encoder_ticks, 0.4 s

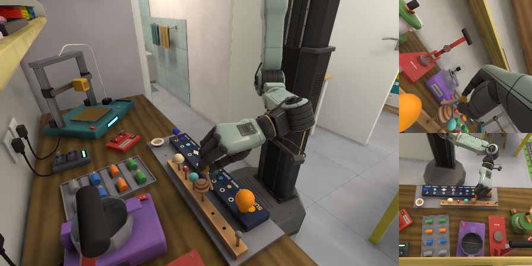R joints -62 17 85 -69 -78 50, 537 398 160, 54 -35 -76, 84 18 52, 8, tips 20 35 149, 21 72 151, 8 53 82, -14 50 73. Torso joints 694. Camera 711 796 520, -32 -80 -51, -92 38 -2
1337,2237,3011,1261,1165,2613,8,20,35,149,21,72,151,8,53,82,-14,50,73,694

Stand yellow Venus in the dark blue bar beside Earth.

1273,2191,2970,1125,1172,2584,0,20,42,148,22,65,149,8,53,82,-14,50,73,694
